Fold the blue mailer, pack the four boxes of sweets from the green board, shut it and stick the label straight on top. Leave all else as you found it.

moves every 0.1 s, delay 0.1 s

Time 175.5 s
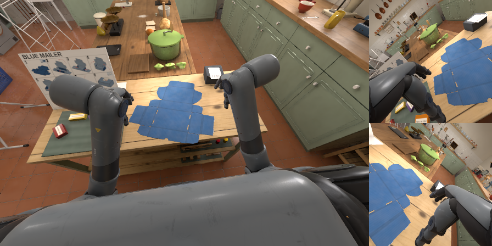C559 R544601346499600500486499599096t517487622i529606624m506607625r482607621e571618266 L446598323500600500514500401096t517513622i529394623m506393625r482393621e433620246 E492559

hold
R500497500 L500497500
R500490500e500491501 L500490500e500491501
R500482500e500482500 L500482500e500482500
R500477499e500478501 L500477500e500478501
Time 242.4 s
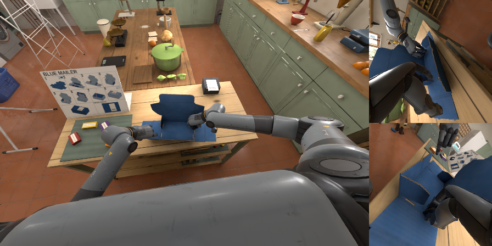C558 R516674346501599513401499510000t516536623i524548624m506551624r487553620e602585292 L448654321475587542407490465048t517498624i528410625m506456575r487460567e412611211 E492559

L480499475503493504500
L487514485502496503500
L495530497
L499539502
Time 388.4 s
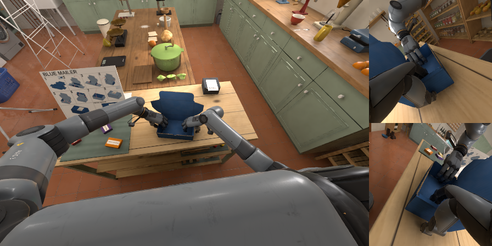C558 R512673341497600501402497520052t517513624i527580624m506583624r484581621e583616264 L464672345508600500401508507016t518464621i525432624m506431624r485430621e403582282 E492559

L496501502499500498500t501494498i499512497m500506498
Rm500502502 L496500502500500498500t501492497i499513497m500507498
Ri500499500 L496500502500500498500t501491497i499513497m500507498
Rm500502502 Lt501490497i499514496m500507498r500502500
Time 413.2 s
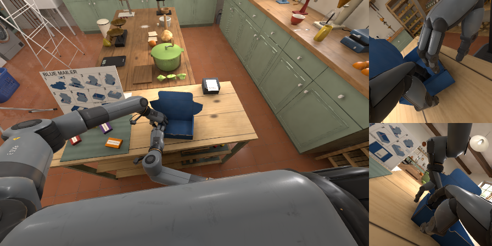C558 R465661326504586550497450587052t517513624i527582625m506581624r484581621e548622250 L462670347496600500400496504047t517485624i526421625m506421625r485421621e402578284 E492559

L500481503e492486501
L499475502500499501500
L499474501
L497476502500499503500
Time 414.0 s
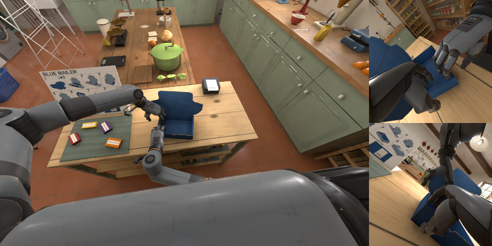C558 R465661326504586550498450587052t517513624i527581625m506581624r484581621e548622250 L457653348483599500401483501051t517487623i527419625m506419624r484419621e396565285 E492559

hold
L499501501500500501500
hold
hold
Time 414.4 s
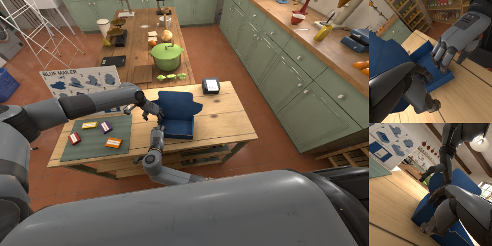C558 R465661326504586550498450587052t517513624i527581625m506581624r484581621e548622250 L455653348479598500402479501051t517487623i527419625m506419624r484419621e396564285 E492559

L500502501500501500500
L501503501500503500500
Ri498476496 L502506501499503500500
L500508502
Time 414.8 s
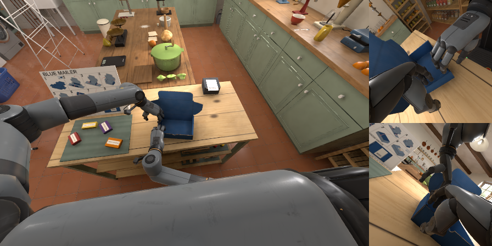C558 R465661326504586550498450587052t517513624i527581625m506581624r484581621e548622250 L456654348479598501402479503051t517487624i527419625m506419624r484419621e397565286 E492559

L499509502
L499509501
L498509501e502501501
L498510501
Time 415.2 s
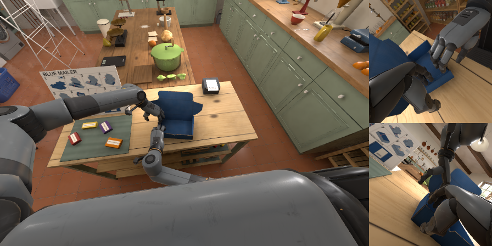C558 R465661327504586550497450587052t517513624i527582625m506581624r484581621e548622251 L456656349480598501402480504050t517487623i527421624m506421624r484419621e398566287 E492559

L497510501500500501500i500498501m500498501
Li500497501m500497501
Ri498475495 Li500496501m500496501
Lm500495501
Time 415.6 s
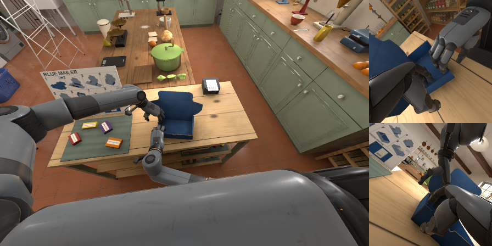C558 R465661327504586550497450587052t517513624i527582625m506581624r484581621e548622251 L456657349481598501402481504049t517487623i526421624m506421624r484419621e398566287 E492559

Li500495501
Ri498474495 L497510501m500495501
L497512501i500495501m500495501
L497513501i501494501m500494501
L497514501
hold
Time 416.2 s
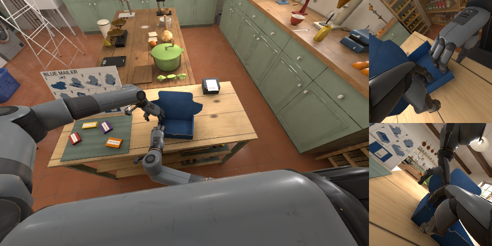C558 R465661327504586550498450587052t517513624i527582625m506581624r484581621e548622251 L456657349481598501402481504050t517487623i526421625m506421624r484419621e398566287 E492559

Li501493501m500493502
Ri498474494
Li501492501
Ri498473494 Lm500492502
R503510500 Li501491500
R502506500496499498500 L497512501
R502503500496498498500 L497510501m500491501
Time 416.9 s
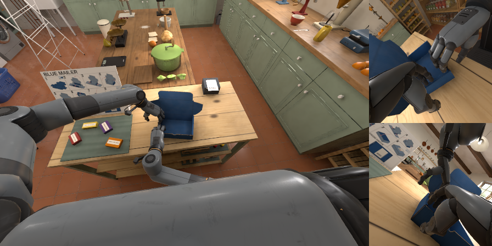C558 R465660327504587550497450587049t517513624i526576624m506581624r484581621e548622251 L456656349481598501402481504051t517487623i527420625m506420624r484419621e398566287 E492559

R501502500i498479495 L498508501i501492500
R504501500495498501500i499485496 Li500502500m500491502
R509498501494496505500i500498500 L498506501i499506500m500491503
R512498502492495508500i501515504
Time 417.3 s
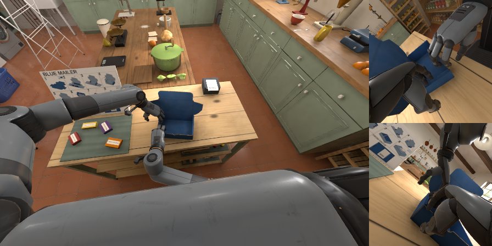C558 R467659326497590544494456590042t517513624i525561621m506581624r484581621e552623249 L456656348480598501402480504053t517487623i527416625m506419624r484419621e398566286 E492559

R513503503490494510500i502520504 Lm500491503
R511507504488493511500i501516502e526499500 L498507500i500503500
R510509504487493511500e527498509 Lm500491503
R506511505487495511500e522498511
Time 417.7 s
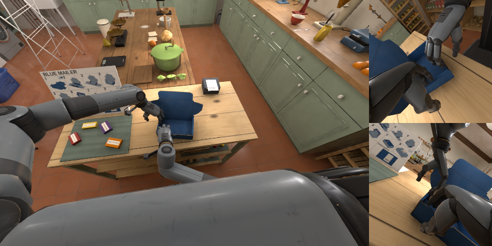C558 R471662326481594529491469595051t517513624i527580624m506581624r484581621e563622249 L456656348480598501402480504052t517487623i527418625m506419624r484419621e398566286 E492559

R503515505486497511500e512498508 Li500502500
R499515505487498509500e504499505 Li500502500
R498514505490499506500e501500505 L499508501
R497513503494500503500 Lm500491502
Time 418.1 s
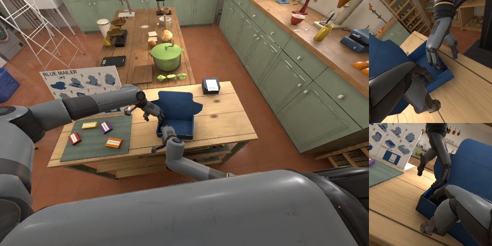C558 R470667327467594511490485598051t517513624i527580624m506581624r484581621e566622252 L456656348480598501402480504051t517487623i527419625m506419625r484419621e398566286 E492559

R496512503497500501500
R495508503 Lm500490502
R495503502
R495501502
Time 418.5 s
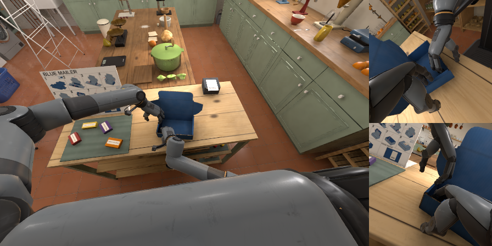C558 R468670327467594508490488599051t517513624i527580624m506581624r484581621e564622253 L456656348480598501402480504051t517487623i527419625m506420625r484419621e398566286 E492559

R495501502e500499507
R496501502e502498510
R495501502i500501500e502498510 Lm500489502
R495501501e500499508
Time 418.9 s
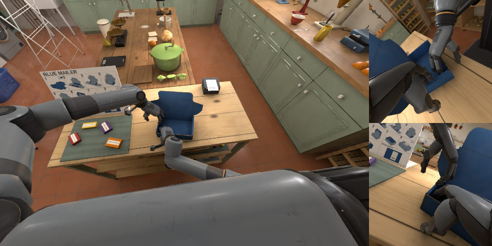C558 R467671328467594509491488599051t517513624i527579624m506581624r484581621e564622256 L456656349480598501402480504051t517487624i527420625m506420624r484419621e398566286 E492559

hold
Ri500502501
Ri500502501 Lm500488502
R497501501i500503501 L498508500i500499500
R500500500500500500500
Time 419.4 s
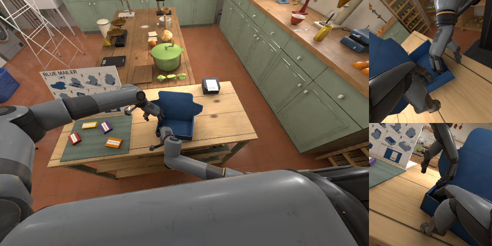C558 R466670328467594509491488599051t517512624i527580625m506581624r484581621e564621257 L456656349480598501402480504051t517487624i527420625m506420624r484419621e398566286 E492559

R504498499500502500500i500503500 Lm500487502
R504490498501505496500
R502480497502507490500i500499499e491501502 L500508500
R498475497502508487500e485500513
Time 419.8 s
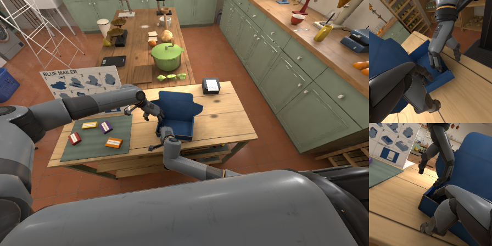C558 R468666326473596512497486599052t517512624i527582625m506581624r484581621e563622256 L456656349480598502402480504051t517487624i527419625m506419624r484419621e398566286 E492559

R495476499501509486500i500499500e477499515
R492479500499510485500e466498511
R490483500497510485500e459496509 Li500499500
R487488500497508488500e465495509
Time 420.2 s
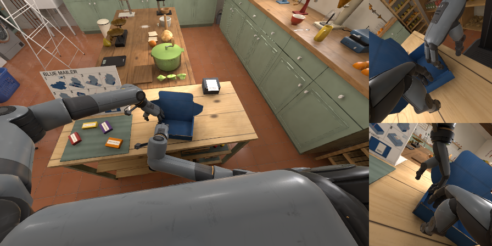C558 R466656325498599513509487599052t517512624i527581625m506581624r484581621e550621261 L456656349480598501402480504052t517487624i527419625m506419624r484419621e398566286 E492559

R487496501e478495511
R490501502e490497508
Re497499504
hold
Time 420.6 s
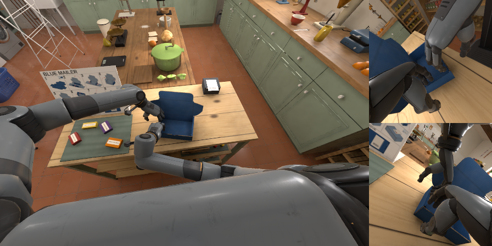C558 R462655325501599512511487599052t517512624i527581625m506581624r484581621e544619264 L456656349480598501402480504052t517487624i527419625m506419624r484419621e398566286 E492559

hold
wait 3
R501501503
Lm500487502
R500501502
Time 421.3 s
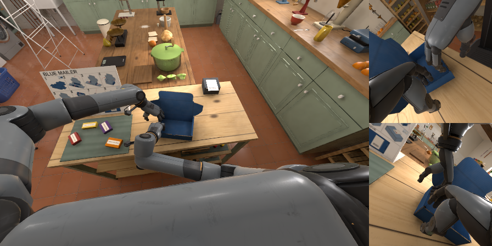C558 R463656325501599512511488599052t517512624i527581625m506581624r484581621e545619264 L456656349480598501402480504052t517487624i527419625m506419624r484419621e398566286 E492559

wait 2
R500503502
R500504502
R500505502
R500505502
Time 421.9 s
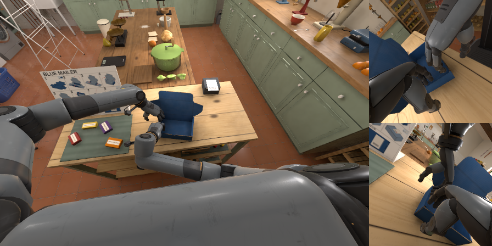C558 R462656325501599512511487599052t517512624i527581625m506581624r484581621e544619264 L456656349480598501402480504052t517487624i527419625m506419624r484419621e398566286 E492559

R500505502
R500506502
R500507502
R501509501
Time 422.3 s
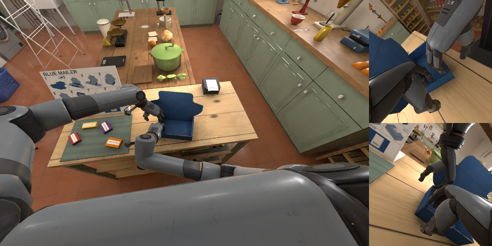C558 R462658326501599514511486598052t517512624i527581625m506581624r484581621e544620264 L456656349480598502402480504052t517487624i527419625m506419624r484419621e398566286 E492559

hold
hold
hold
L499503501499501500500i500500501m500487503
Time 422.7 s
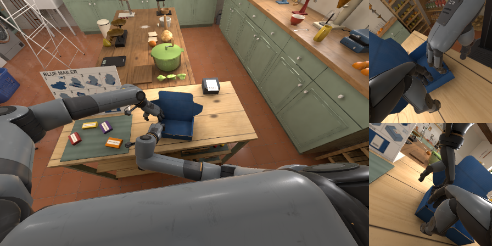C558 R462658326500599514511486598052t517512624i527581625m506581624r484581621e545620264 L456656349480598502402480504052t517487624i527419625m506419624r484419621e398566287 E492559

L499498502499502499500
L502494503499502497500i500501500m500488502
L506493504499502495500
L511496505499501492500m500506498
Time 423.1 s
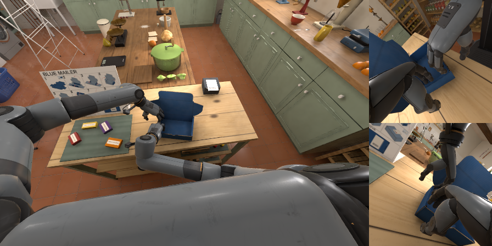C558 R462658326500599515511486598052t517512624i527580624m506581624r484581621e545620264 L456654349484599501402484506057t517487624i527419625m506407627r484419621e398566286 E492559

R501508501 L514499504499500490500m500511498
L509501503499500493500m500510498
hold
hold
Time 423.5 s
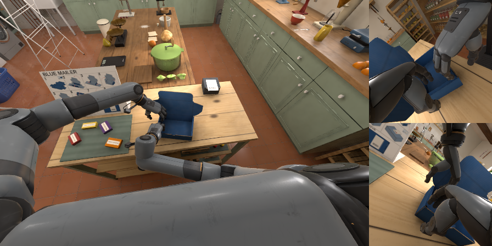C558 R462658326500599514511486598052t517512624i527580624m506581624r484581621e544620264 L461653350495600500400495507052t517487623i527420625m506418625r484419621e399569286 E492559

hold
Ri500501501 L501510502500500499500t500495500i499506500m500506500r501506500
L502520502500500497500t500489500i499511500m500511500r501511500e507509502
L503523501500500496500t500489500i499512500m500512500r501512500
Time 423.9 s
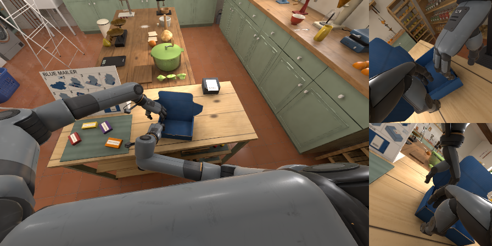C558 R462658326500599515511486598052t517512624i527581625m506581624r484581621e544620264 L462657350497600500400497507041t517482624i526425625m506424625r485425621e400571286 E492559

L502522501500500497500t500490500i499511500m500512500r501512500
L502517501t500491500m500506500r500506500
Ri500502500 L501512501t500497500m500505500r500504500
L500510501t500497500
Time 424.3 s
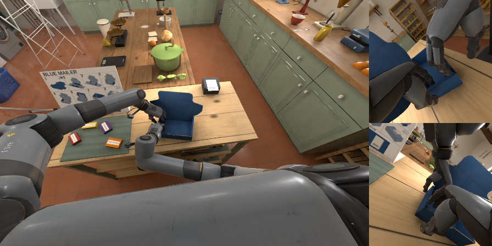C558 R462658326500599515511485598052t517512624i527580625m506581624r484581621e544620264 L463664350499600500400499507020t517472624i525436625m506435625r486435621e403575286 E492559

L499510501t500498499i500503499m500502499
L499510502t500493498i500505498m500503499
L500510502t500499500i500499500m500499500
L500510501i500498501m500499501
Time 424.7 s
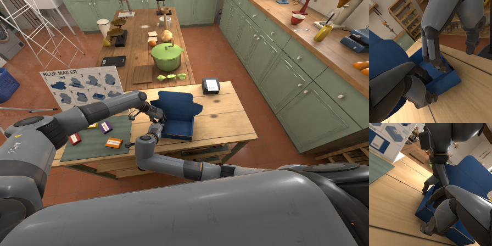C558 R462658326500599514511486598052t517512624i527581625m506581624r484581621e544620264 L463668350499600500400499507012t517468622i525440624m506438624r486436621e405578287 E492559

L500510500m500499500
L499507501
hold
hold
